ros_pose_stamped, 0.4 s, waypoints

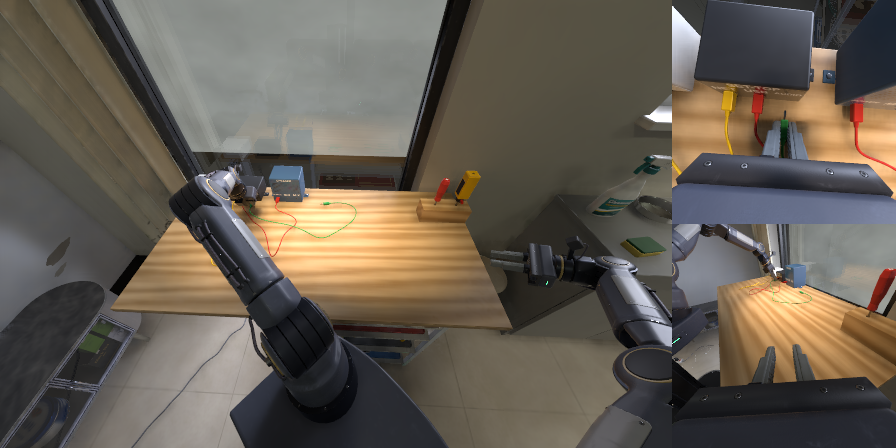R 609 2 150, -32 88 -34, 94 34 -1, 24. L 252 837 37, 31 31 -90, 70 -72 0, 10. Base. Camera 27 59 702, 46 49 -75, 73 -69 0
right_pose: {position: {x: 0.6095, y: 0.0022, z: 0.1499}, orientation: {x: -0.472, y: -0.669, z: -0.328, w: 0.471}}
right_gripper: {position: 0.0242}
left_pose: {position: {x: 0.2518, y: 0.8368, z: 0.0375}, orientation: {x: -0.902, y: -0.367, z: -0.209, w: 0.087}}
left_gripper: {position: 0.0097}
base: {forward: 0.0000, left: 0.0000, turn_left: 0.000}

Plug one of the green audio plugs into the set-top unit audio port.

right_pose: {position: {x: 0.6098, y: 0.0023, z: 0.1496}, orientation: {x: -0.472, y: -0.669, z: -0.328, w: 0.471}}
left_pose: {position: {x: 0.2623, y: 0.8450, z: 0.0370}, orientation: {x: -0.902, y: -0.367, z: -0.209, w: 0.087}}
left_gripper: {position: 0.0000}
